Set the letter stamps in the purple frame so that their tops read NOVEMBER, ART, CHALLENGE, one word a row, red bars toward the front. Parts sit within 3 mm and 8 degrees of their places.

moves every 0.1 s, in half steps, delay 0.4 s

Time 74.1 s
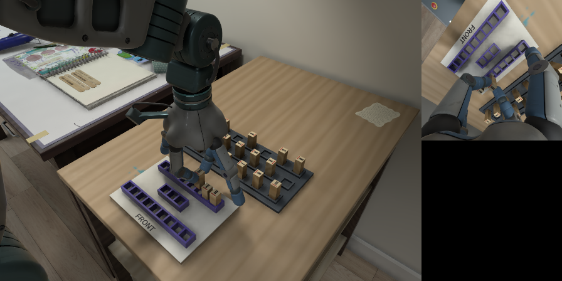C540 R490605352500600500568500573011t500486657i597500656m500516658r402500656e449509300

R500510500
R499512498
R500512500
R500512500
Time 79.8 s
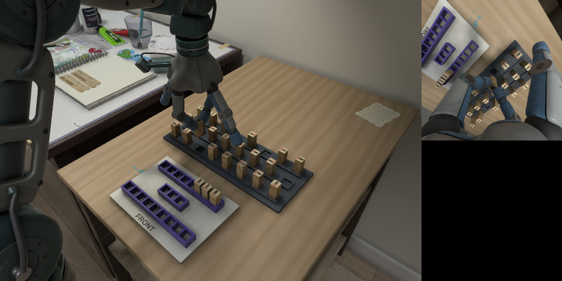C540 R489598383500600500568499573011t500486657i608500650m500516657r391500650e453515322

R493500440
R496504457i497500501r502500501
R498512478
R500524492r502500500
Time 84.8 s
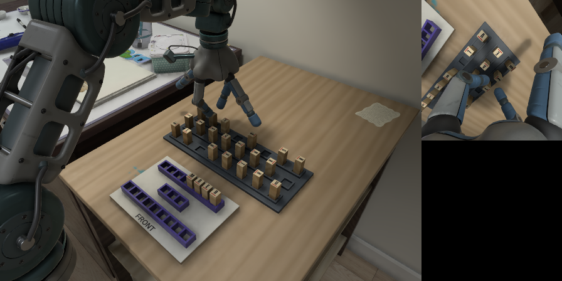C540 R498605406499600499568501573022t500480657i624500638m500521657r376500639e460529346

hold
hold
R493512506e502510501
R489524512
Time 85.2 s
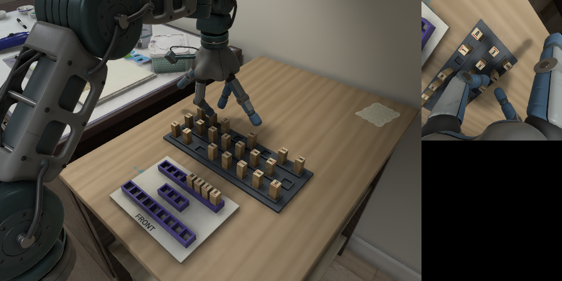C540 R499606408500600500568500573022t500480657i624500638m500521657r376500639e461530347

R490528509
R495524504
R498512501
R500504500
hold
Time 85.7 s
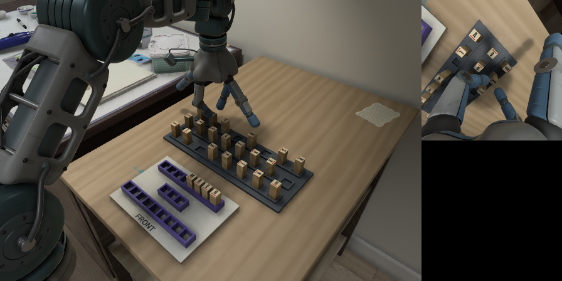C540 R498608409500600500568500573022t500480657i624500638m500521657r376500639e461532348

hold
Rt500504500m500496500
hold
Rt500504500m500496500
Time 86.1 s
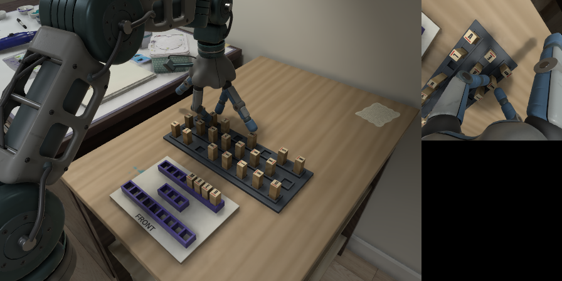C540 R497612409500600500568500573022t500480657i624500638m500521657r376500639e461532348

Rt500504500m500496500
Rt500500501m500498500
Rt500502498m500495497
Rt500506496i496500503m500489494r503500503
Rt500510494i493500506m500486492r507500506
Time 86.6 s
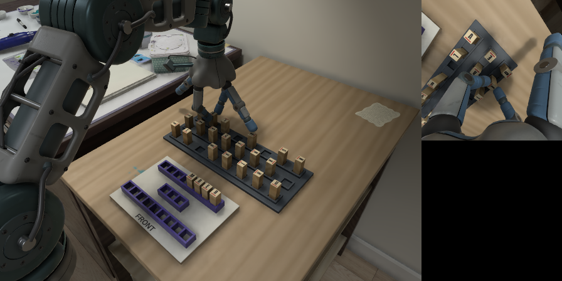C540 R497612409500600500568500573015t500484657i624500638m500517657r376500639e461532348

R500496500r507500506
R500488500i493500505r507500506
R500466500t500508496i493500505r507500505
R500438500i493500505r507500505
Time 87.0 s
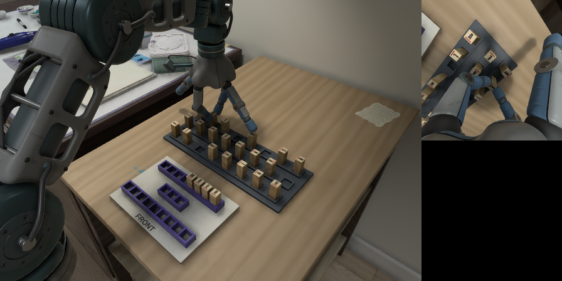C540 R497612409500600500568500573012t500485657i622500640m500515656r378500640e461532348

R497430490i493500505r507500505
R491446476i493500505r507500505
R485468446i493500504r506500504
R473486414i493500504r502500501
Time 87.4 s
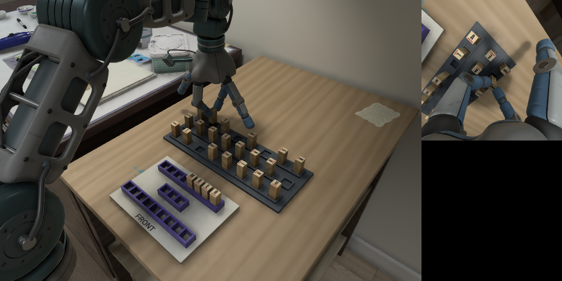C540 R497607409500600500568500573011t500485656i613500646m500515656r386500647e460532348

R467496391r499500499
R465498385i495500503r500500499
R465500385i496500502r502500501
R465500383r505500503
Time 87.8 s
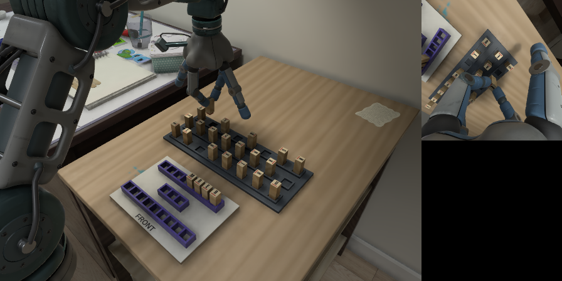C540 R495597402500600500568499573011t500485656i605500652m500515656r394500652e458525342

R467500393r506500503
R473498412i498500501r504500502
R482502437
R489508460r503500501
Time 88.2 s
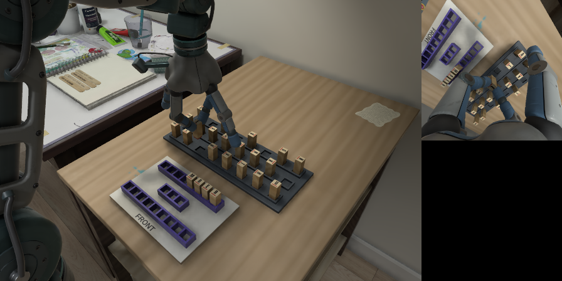C540 R487597377501600501568499573011t500485656i600500655m500515656r395500652e452514320

R495518481
R498530494
R499534498
R500528500e512508505
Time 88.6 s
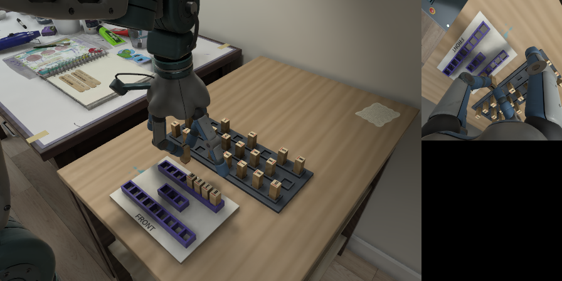C540 R483597360501600501568499573011t500485656i598500656m500515656r400500655e446508303

R500518500
hold
hold
hold
